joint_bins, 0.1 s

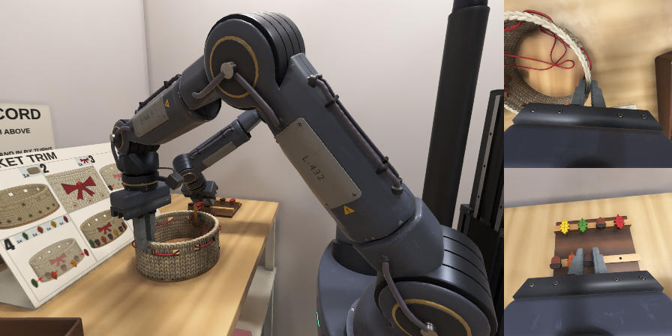R joints -18 53 -18 76 -54 73 -59, 571 -307 39, 0 -71 -71, -100 0 1, 18. L joints -18 42 1 75 -21 71 12, 544 90 85, 0 0 -100, 25 97 0, 11. Torso joints 402. Base. Camera 213 520 347, 22 -95 -20, -97 -23 1

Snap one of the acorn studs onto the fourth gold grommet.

128 128 128 128 128 128 128 0 128 128 128 128 128 128 128 0 128 128 128 128
